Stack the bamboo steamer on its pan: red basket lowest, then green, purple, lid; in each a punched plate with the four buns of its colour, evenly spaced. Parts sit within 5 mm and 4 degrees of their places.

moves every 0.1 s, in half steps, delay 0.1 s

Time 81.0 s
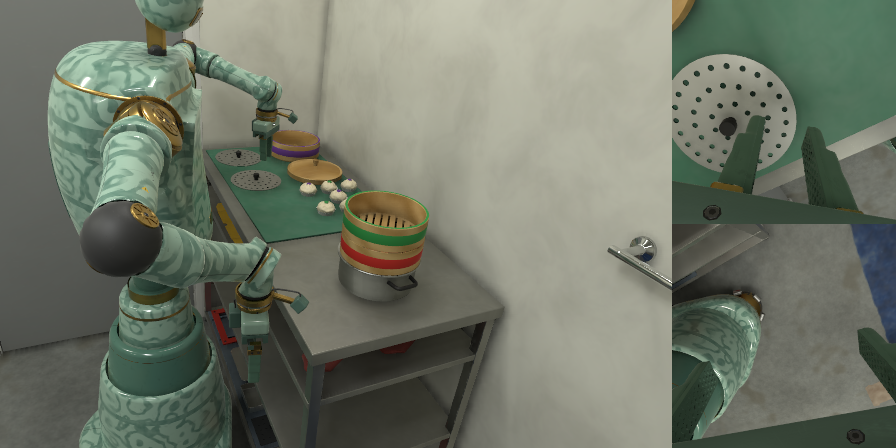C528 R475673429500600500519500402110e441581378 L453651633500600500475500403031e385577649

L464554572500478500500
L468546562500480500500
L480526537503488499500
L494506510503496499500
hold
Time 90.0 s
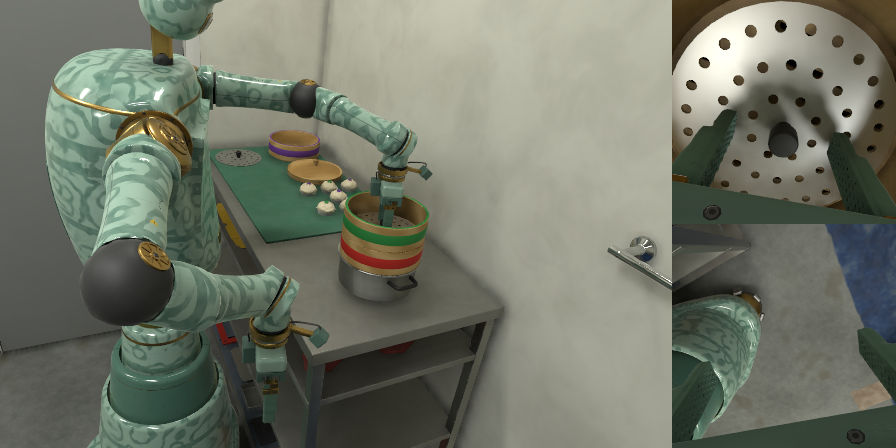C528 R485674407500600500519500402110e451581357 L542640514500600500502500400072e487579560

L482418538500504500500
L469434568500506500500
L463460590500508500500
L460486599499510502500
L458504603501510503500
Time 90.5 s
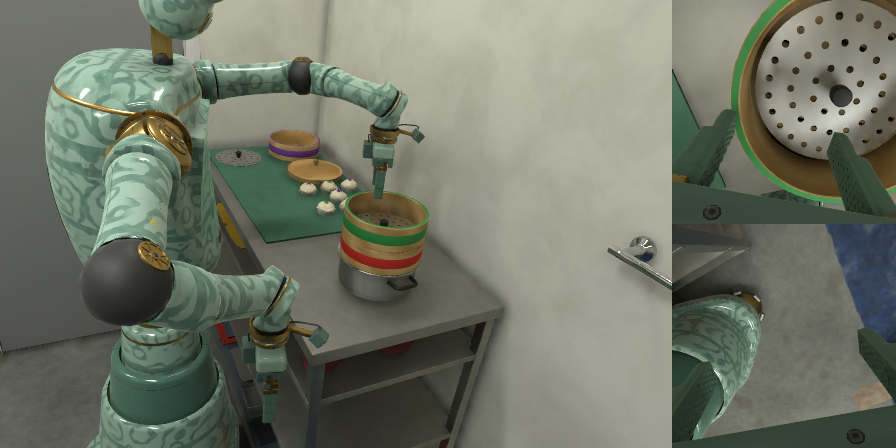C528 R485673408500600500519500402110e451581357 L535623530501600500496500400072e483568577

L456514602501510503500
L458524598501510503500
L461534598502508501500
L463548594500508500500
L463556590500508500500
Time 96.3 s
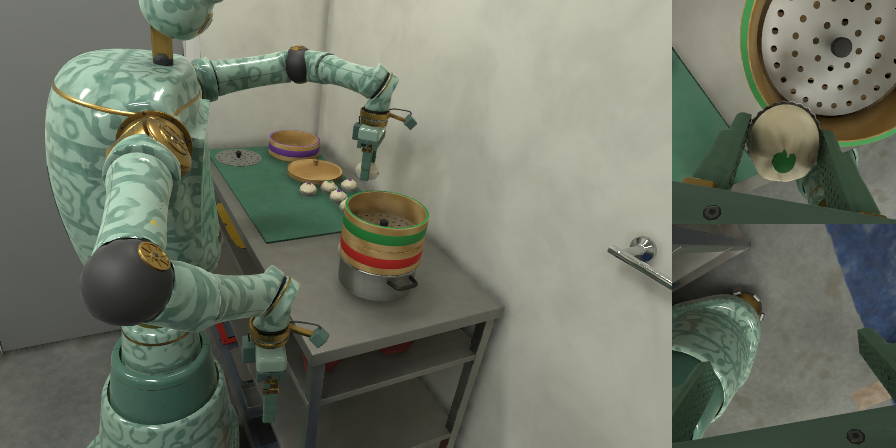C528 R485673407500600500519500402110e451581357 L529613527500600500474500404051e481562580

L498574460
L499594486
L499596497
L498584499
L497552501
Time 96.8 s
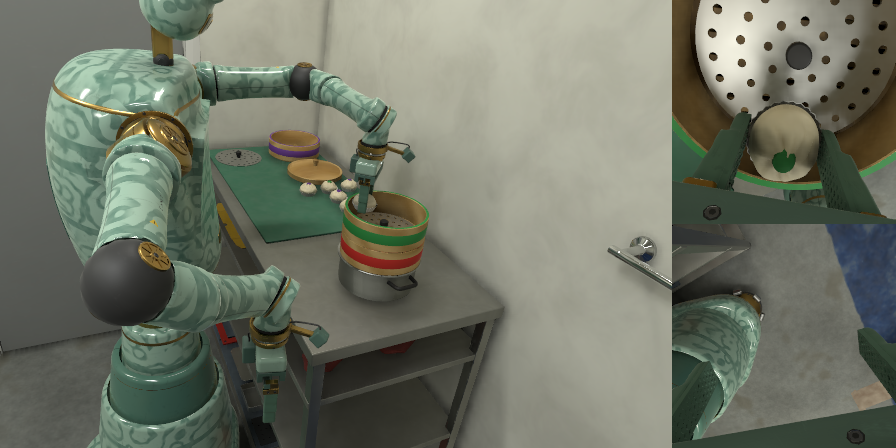C528 R485673408500600500519500402110e451581357 L529632517499600501474500403051e484573573

hold
hold
hold
L502508501
L502514501498500499500
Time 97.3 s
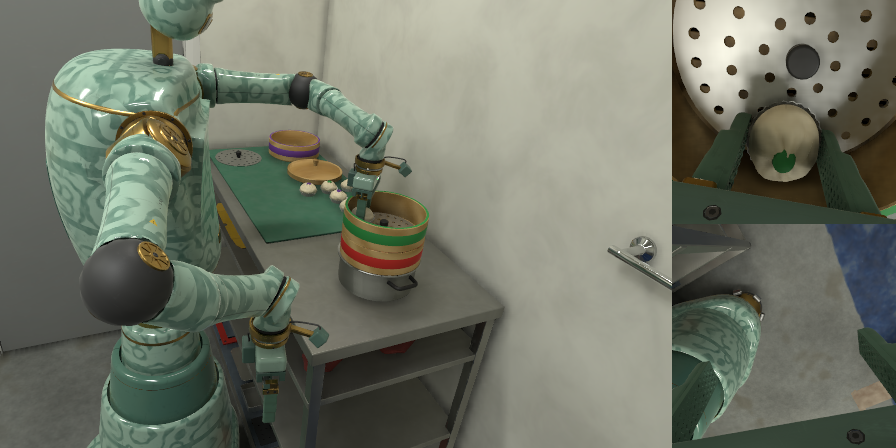C528 R485673407500600500519500402110e451581357 L529639517500600500474500404051e484577573

L500510500
hold
hold
L498500499500500500521
hold
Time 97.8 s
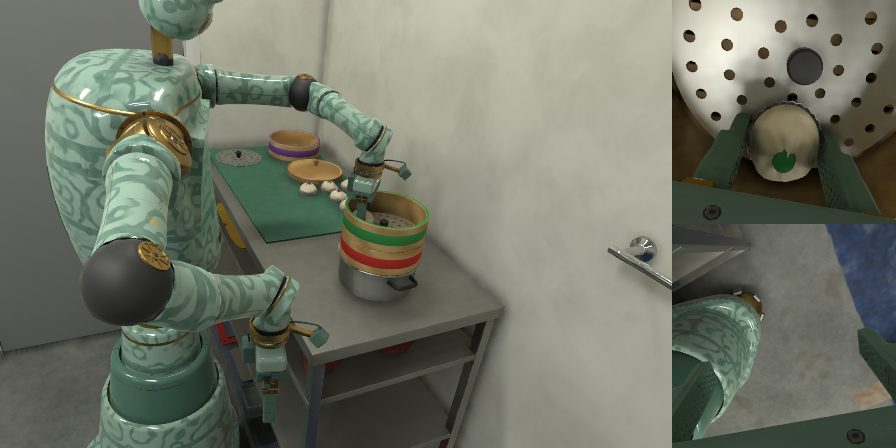C528 R485673407500600500519500402110e451581357 L529641517500600500474500404051e484578573

hold
hold
L499492502
L499458502
L499420502
L499400509
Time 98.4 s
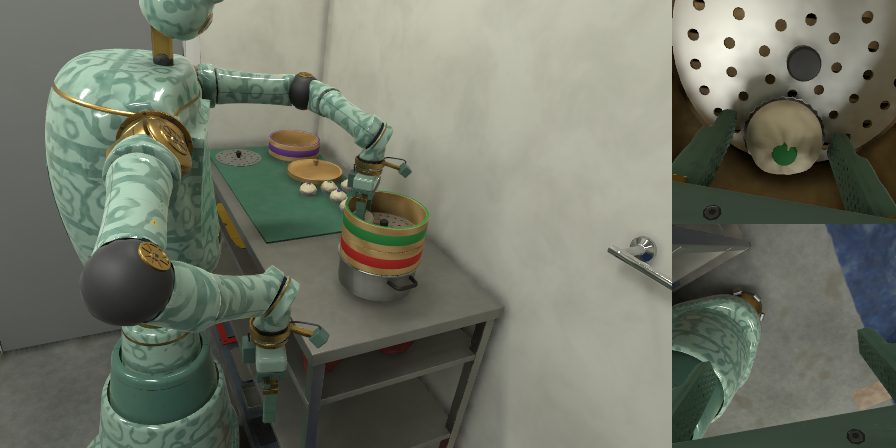C528 R485674407500600500519500402110e451581357 L529638517500600500474500404072e484576574

L499400521501502498500
L500418547499504497500
L504442572499508495500
L507480590498510492500
L507518599498510492500
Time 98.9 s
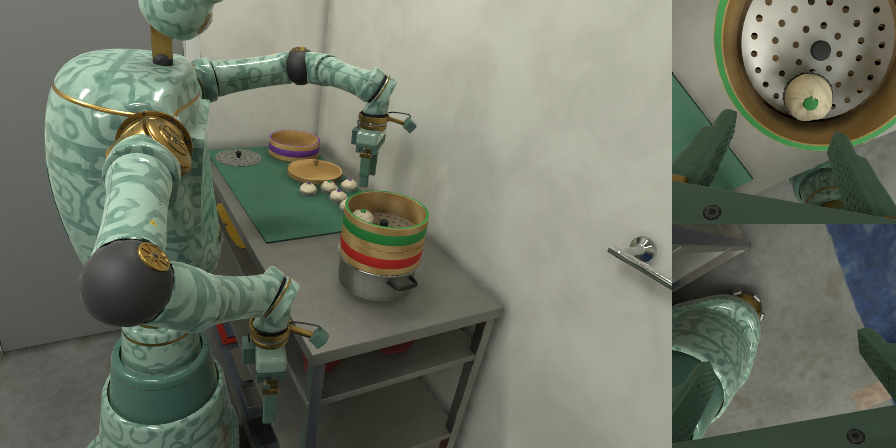C528 R485674407500600500519500402110e451581357 L529614527504600499470500404072e480563582

L506544596497508494500
L506556587497508494500
L506566580498508492500
L505570577498508492500
L505574577497508494500
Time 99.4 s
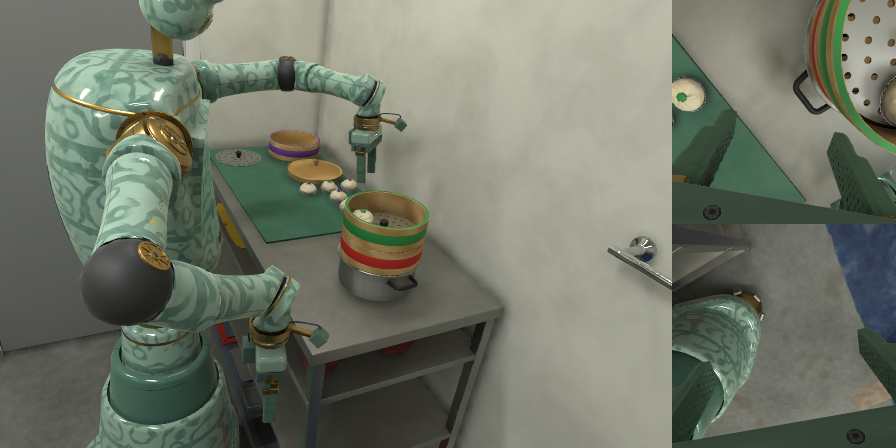C528 R485673407500600500519500402110e451581357 L531626552511599495462499407072e470574601

L505574575497508494500
L506574573498508492500
L506574573498508492500
L505574575497506494500
L505574575497506494500
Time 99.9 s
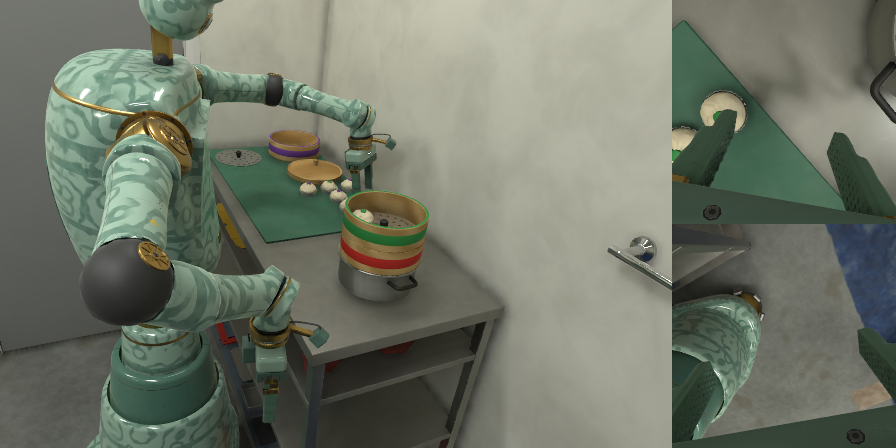C528 R485673407500600500519500402110e451581357 L532648573516598491455499411072e459589611

L505570570498508492500
L506560561498506492500
L503536534
L501510510
hold
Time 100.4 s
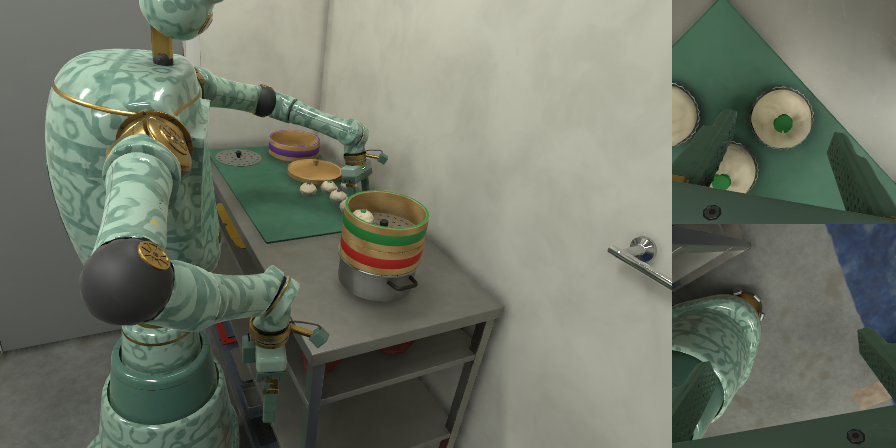C528 R485673408500600500519500402110e451581357 L533665590521597488450500414072e452597613

hold
L502526497
L506552494
L506556494
L501546498
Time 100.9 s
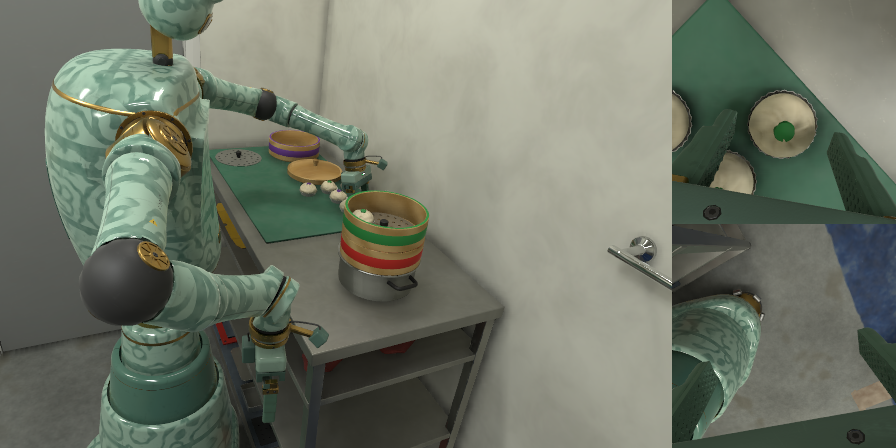C528 R485673408500600500519500402110e451581357 L533670589521597488450500413072e454600611

L498526499
hold
hold
hold
L500498500500502500478
hold
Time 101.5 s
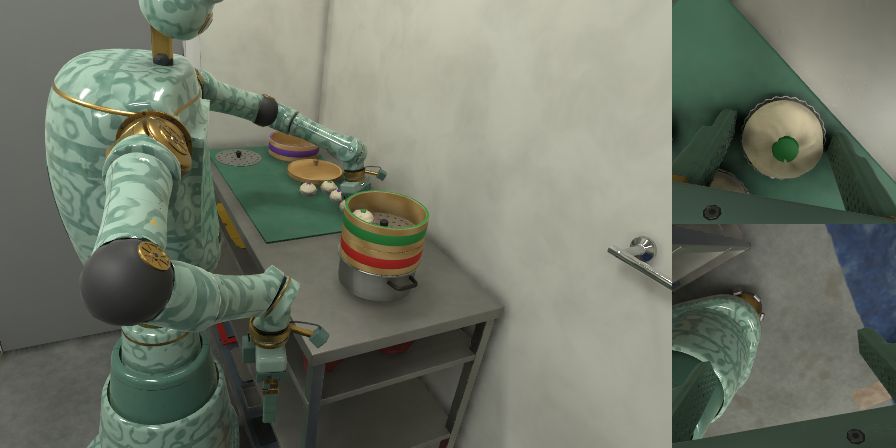C528 R485673407500600500519500402110e451581357 L533677589521597488450500413072e454603610

hold
hold
L498478499
L499440497
L502412492500498500500
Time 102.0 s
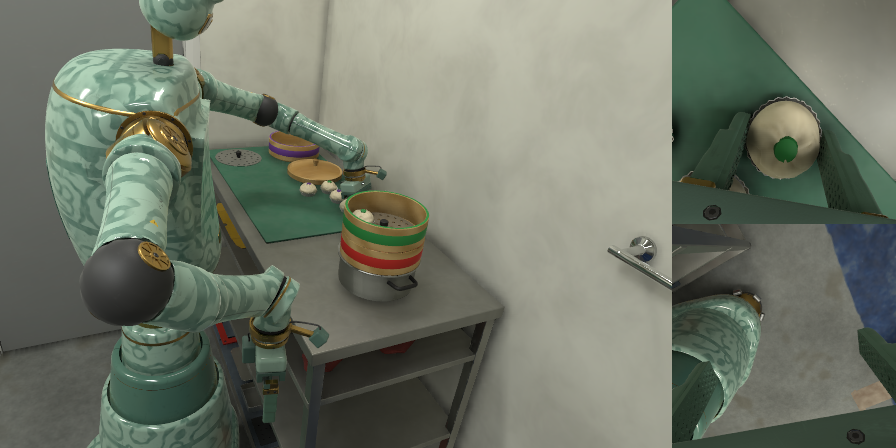C528 R485674408500600500519500402110e451581357 L533675589521597488449500414052e454603610

L504402481
L506402471501496503500
L509406457
L513412443500496500497
L515418435500494500496
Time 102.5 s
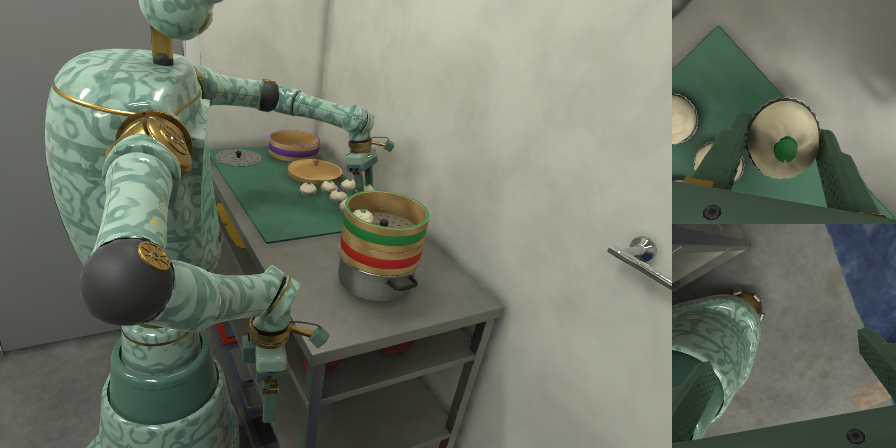C528 R485673408500600500519500402110e451581357 L535650583521597489451500413051e456592612

L517426429499494502509
L520432423500492500500
L522440420500492500500
L521446413500492500500
L522458408500492500500
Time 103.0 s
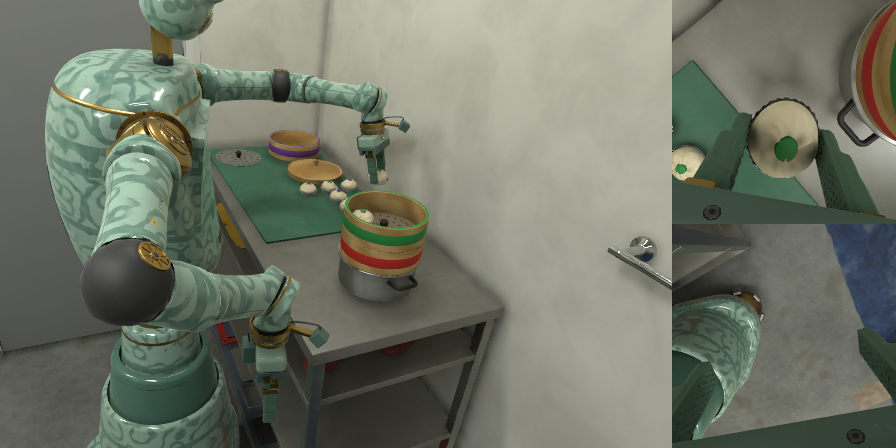C528 R485673407500600500519500402110e451581357 L541630562521597490458500409050e467582604

L523468407500492500500
L525478403498492499500
L526488401498490499500
L524496400500490500500
L524500400500492500500
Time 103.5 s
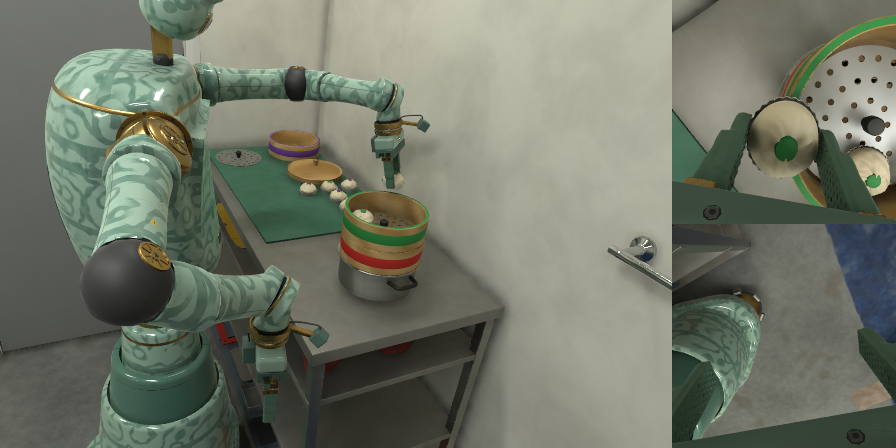C528 R485673407500600500519500402110e451581357 L548622536522597492466500406051e480576585

L524514405498492499500
L523536414499492497500
L518558434499494497500
L511574462
L504564486
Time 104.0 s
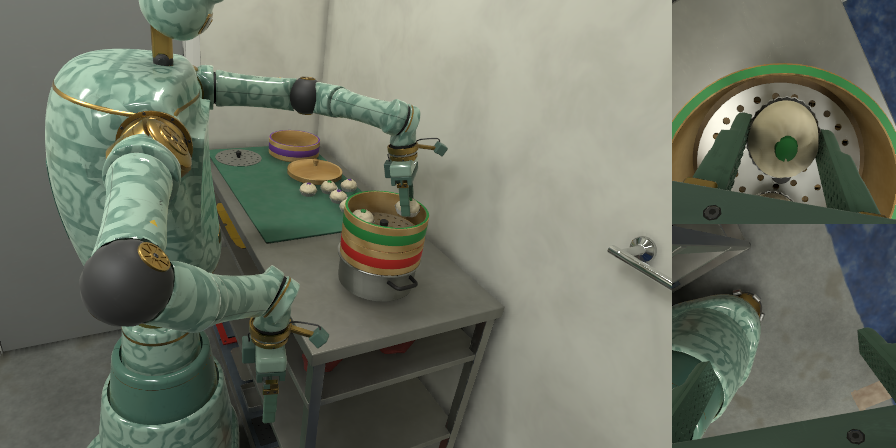C528 R485674407500600500519500402110e451581357 L555630512522597494473500404051e487579561

L501530498
L499506502
hold
hold
L499510502500498500500
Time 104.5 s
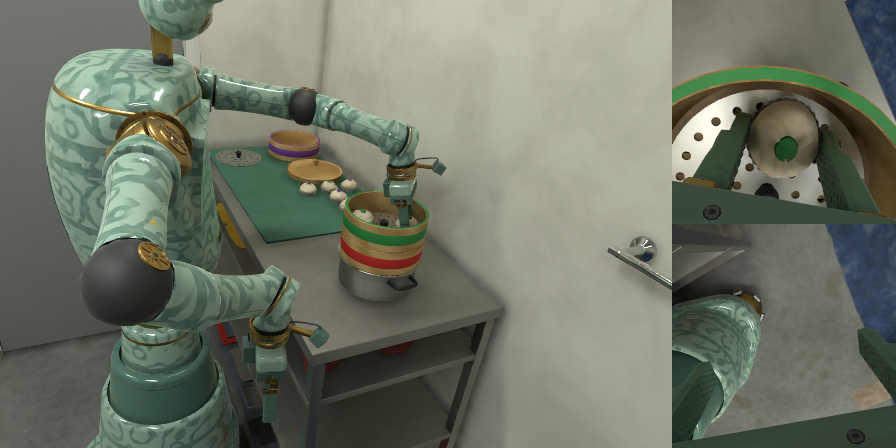C528 R485673407500600500519500402110e451581357 L555638510523597494473500404051e487583559

L500518504
L498512503
hold
hold
hold
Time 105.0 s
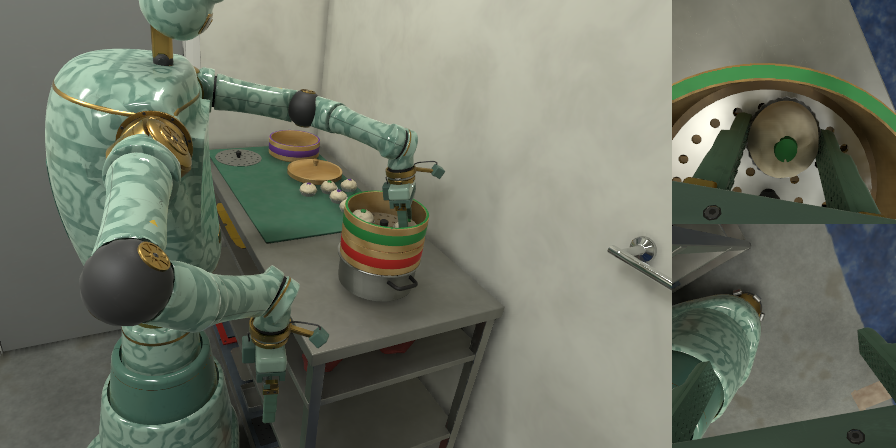C528 R485673407500600500519500402110e451581357 L555641510523597494474500403051e487585559

L500502500500500500522
hold
hold
hold
L499476502e502480501
L499438502
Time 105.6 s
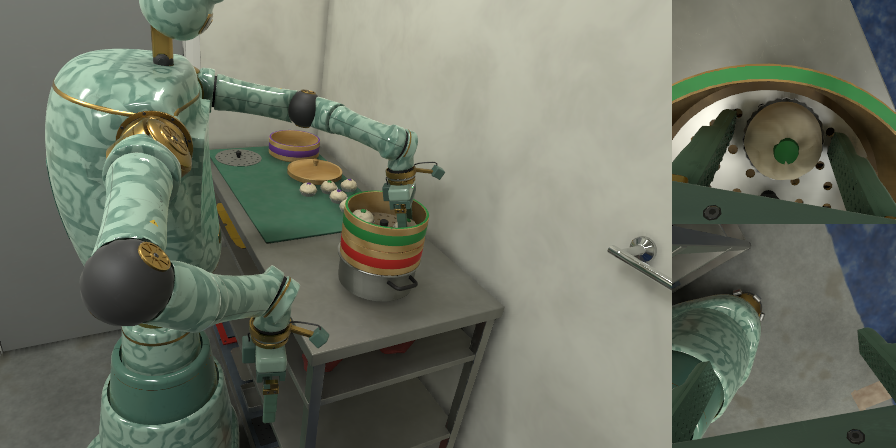C528 R485674407500600500519500402110e451581357 L555641510523597494474500403073e487585559

L496410507500502500500
L491402515502506501500
L486410536501512503500
L479426559502520504500
L471452580502528504500
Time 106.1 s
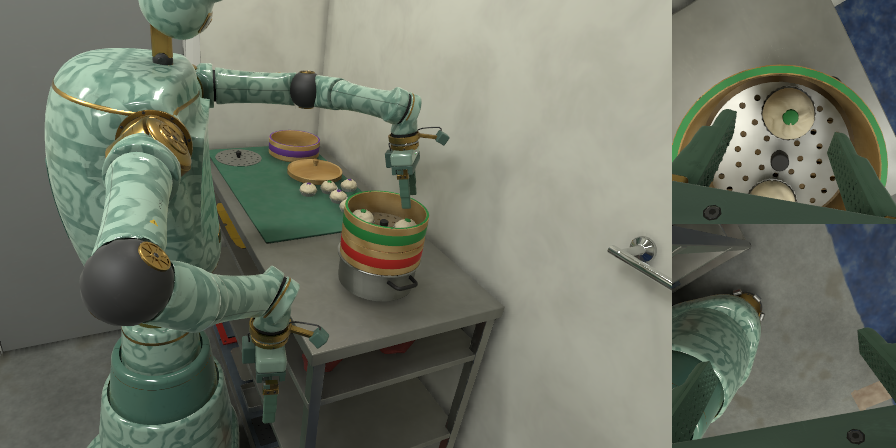C528 R485674407500600500519500402110e451581357 L554619514522597493469500405073e486573564

L465476591501532505500
L464496597503534506500
L464508600505534508500
L463516599504534505500
L463522599504534505500
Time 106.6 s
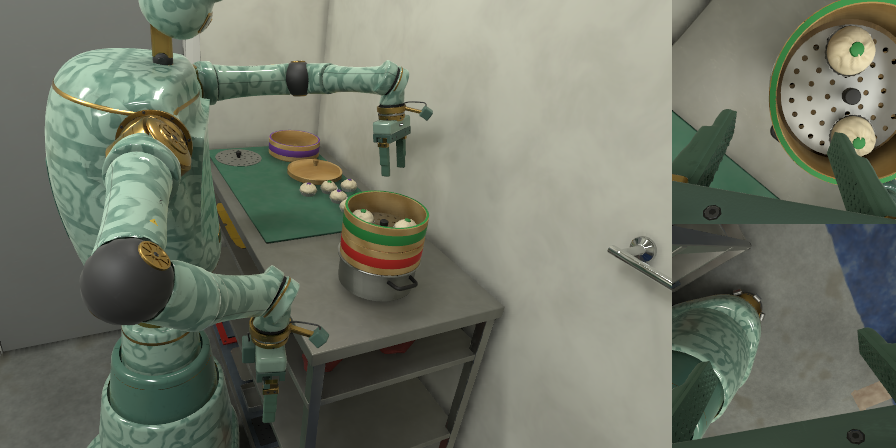C528 R485674407500600500519500402110e451581357 L545613538516598489443500418073e479572586

L464530597504532505500
L465536595504532505500
L467542592506532506500
L468546590507530504500
L469548588505530503500
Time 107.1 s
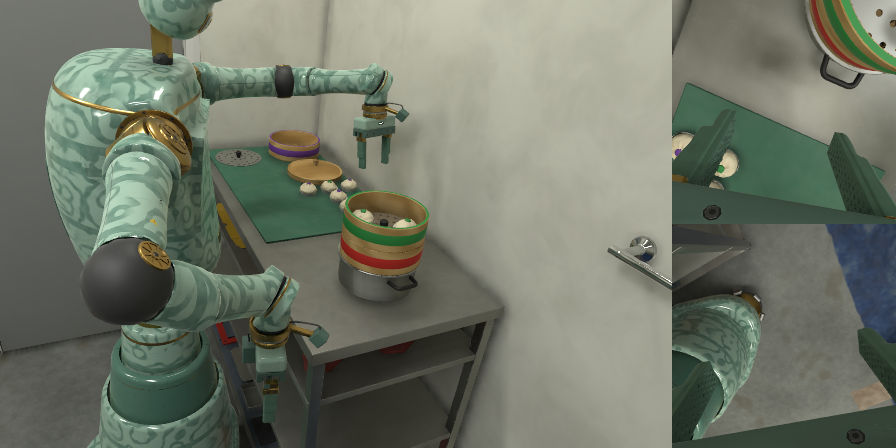C528 R485673408500600500519500402110e451581357 L535622565509599489420500440073e467580604

L469548588505530503500
L469550588505530503500
L469550588505530503500
L469550588506530501500
L470548587504528500500
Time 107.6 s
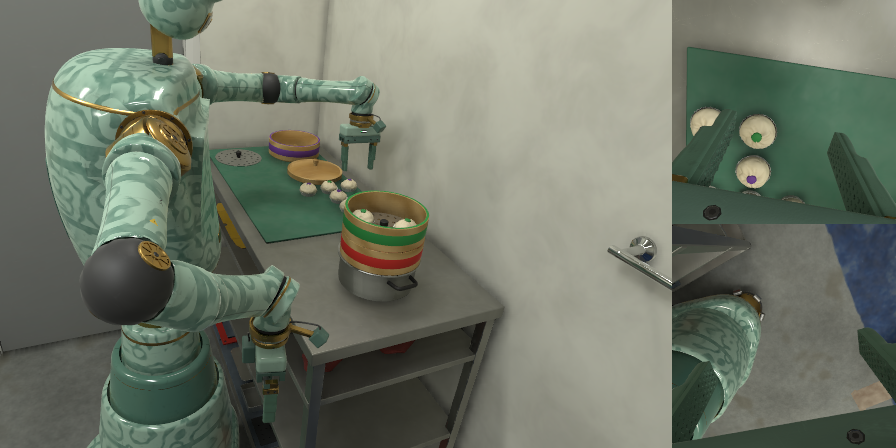C528 R485673407500600500519500402110e451581357 L526636589503600491406500466073e455588614

L470550587504528500500
L470550587507530500500
L471548588507530500500
L470548589504530500500
L470548587505530499500
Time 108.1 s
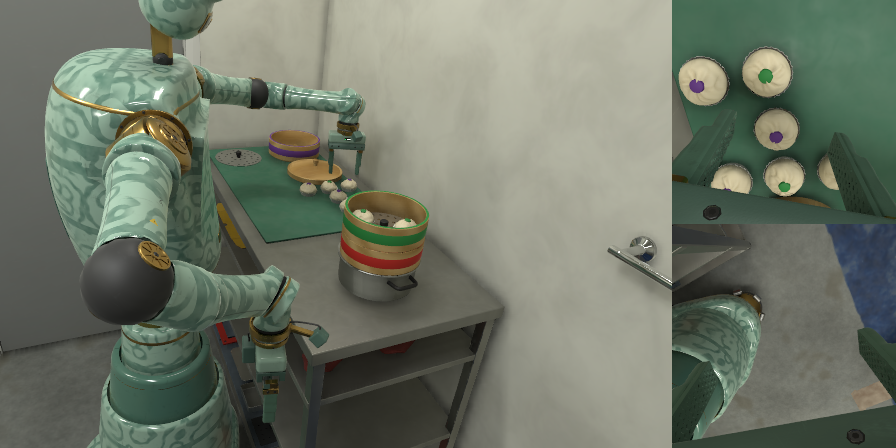C528 R485673407500600500519500402110e451581357 L517650614500600495400500494073e445594619

L470548587507530500500
L471548585507528500500
L474544580505526499500
L482532559504520498500
L492514525
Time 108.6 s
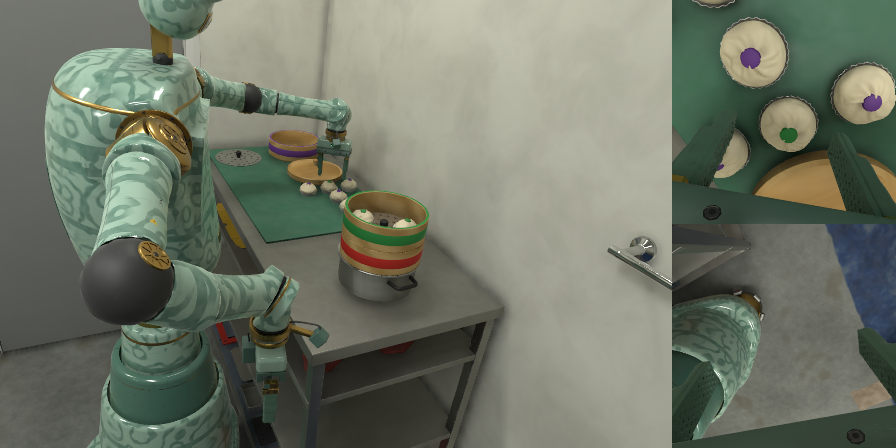C528 R485673407500600500519500402110e451581357 L508663637499600499402499522073e440599620

L500502504503502499500
hold
hold
hold
L500526493
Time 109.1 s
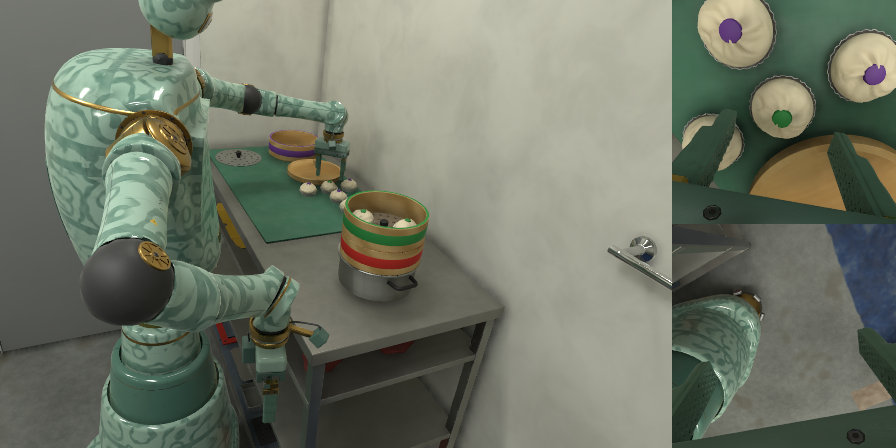C528 R485673407500600500519500402110e451581357 L507665641500600500404500526073e439599620

L502550489
L502556492
L499546497
L498526499
hold
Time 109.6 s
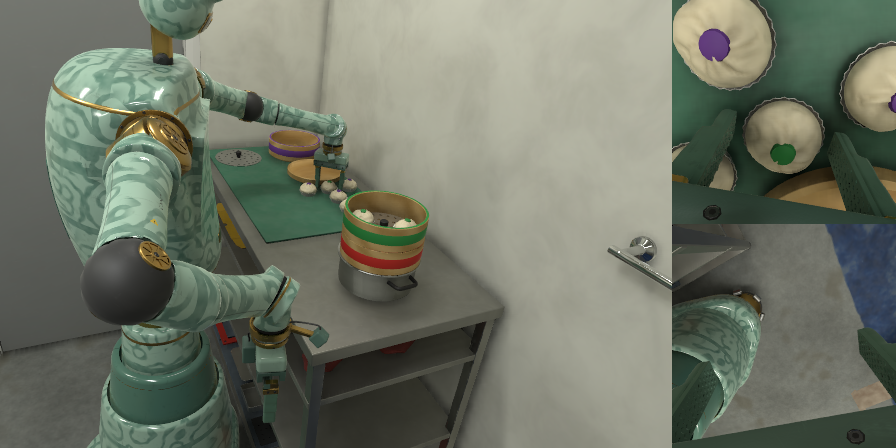C528 R485674408500600500519500402110e451581357 L507676639499600500403499526073e441604617

hold
hold
L500498500500500500477
hold
hold
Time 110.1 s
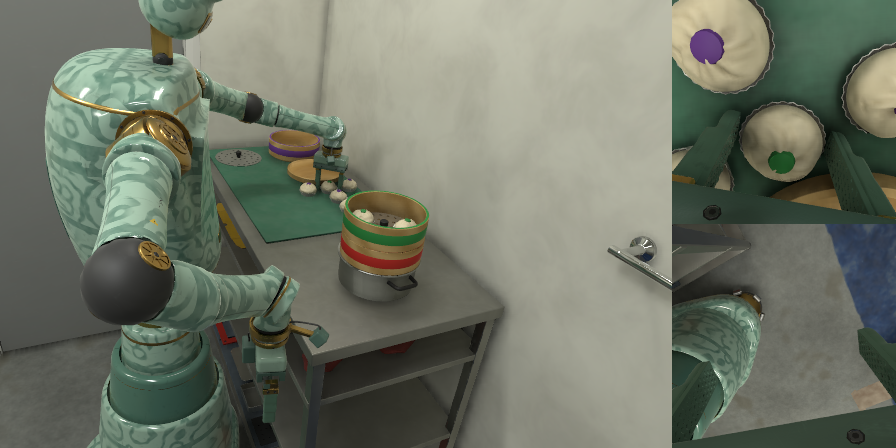C528 R485673407500600500519500402110e451581357 L507677639500600500403500526058e441605617

hold
L500492500
L500460496
L502424489
L507410472e486460520
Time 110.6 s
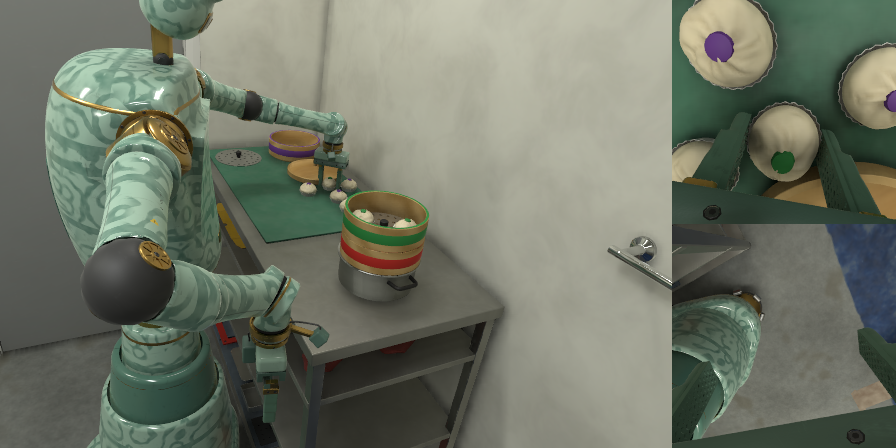C528 R485673408500600500519500402110e451581357 L508671639500600500403500526051e440603618

L514410453e496462514
L520422435e504472505
L523434421e517478499
L525442415497500501500
L527446411
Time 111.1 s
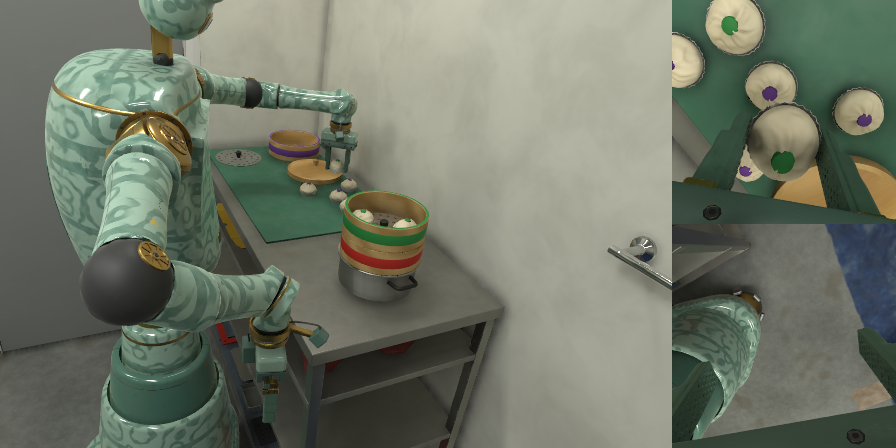C528 R485674407500600500519500402110e451581357 L513650623500600501403500526051e440594621

L528446410
L528448410
L527448411
L527448411
L529448412
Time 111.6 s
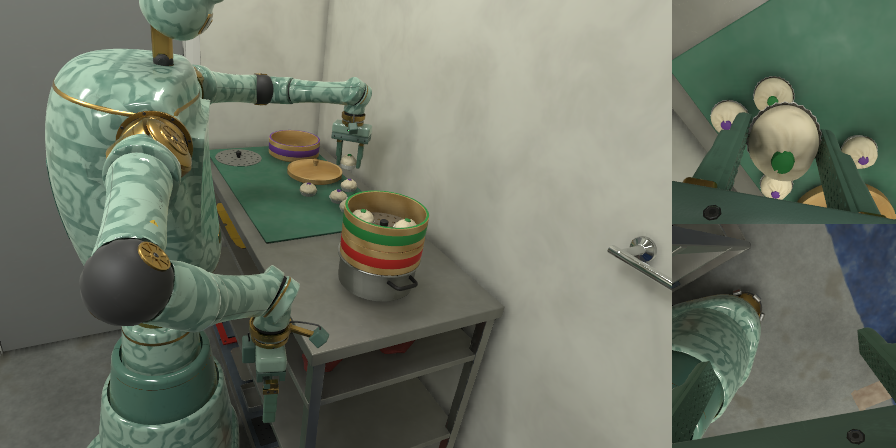C528 R485673407500600500519500402110e451581357 L521636598500600500403500526051e450590617

L527448411
L526448413
L526448413
L528448414
L528448414
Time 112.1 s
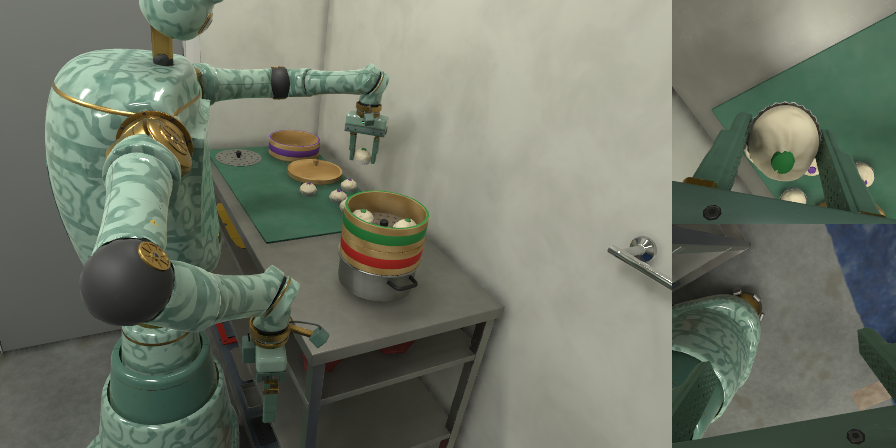C528 R485673407500600500519500402110e451581357 L530622574500600500403500526051e465581606

L525448415
L526448413
L528450414
L528450414
L526452413
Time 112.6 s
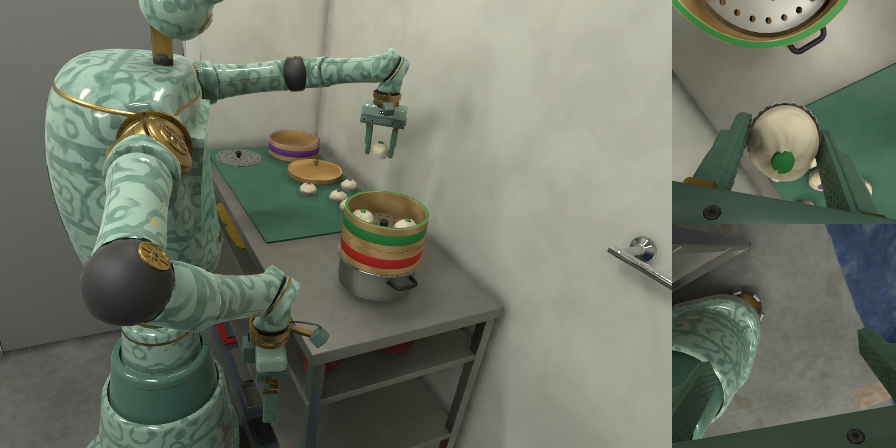C528 R485674407500600500519500402110e451581357 L538608550500600500403500526051e477570589

L526460413
L525494418
L524536428
L515572455
L507594481
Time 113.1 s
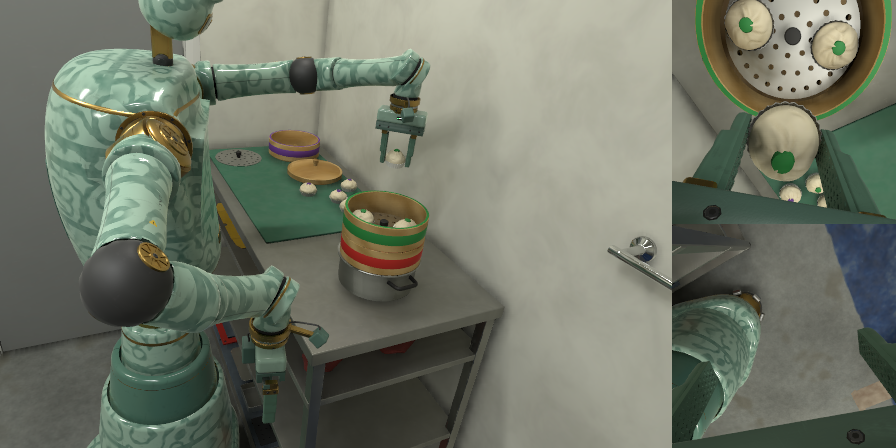C528 R485674407500600500519500402110e451581357 L545607528500600500403500526051e485566567

L502604497
L500604500
L499596502
L499584502
L499550502
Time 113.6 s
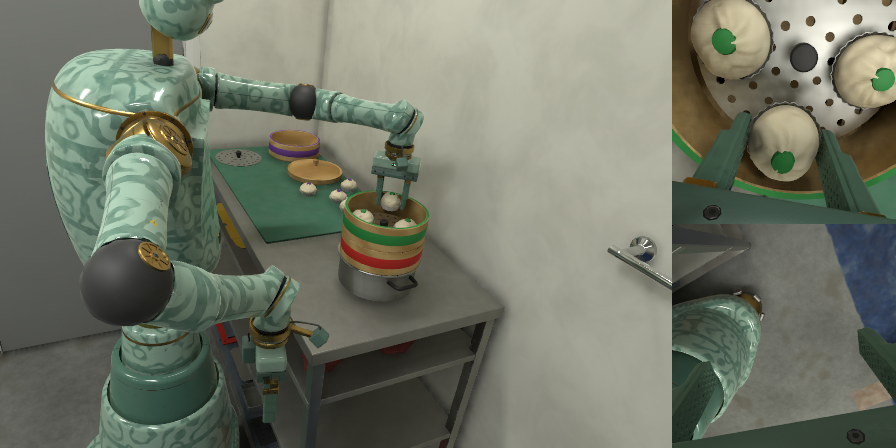C528 R485674407500600500519500402110e451581357 L545635527500600500403500526051e486583567

hold
hold
L500498500
hold
L500500500
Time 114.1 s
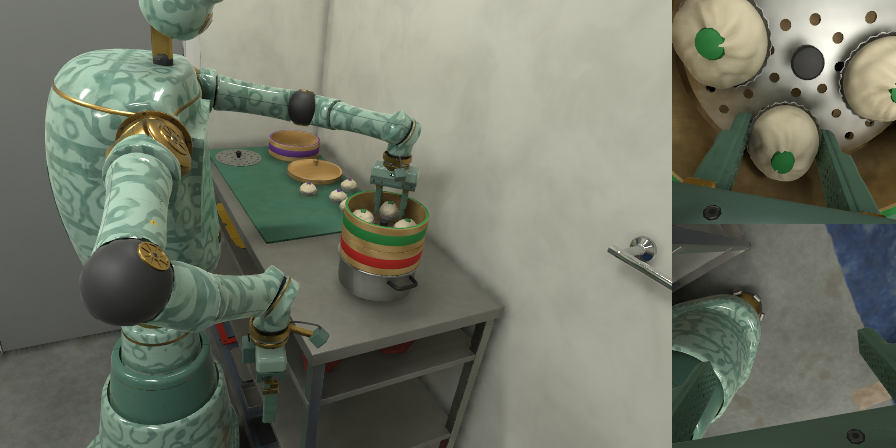C528 R485673407500600500519500402110e451581357 L546639527500600500403500526051e485587567

L498510499
L497518498
L497512498
hold
hold
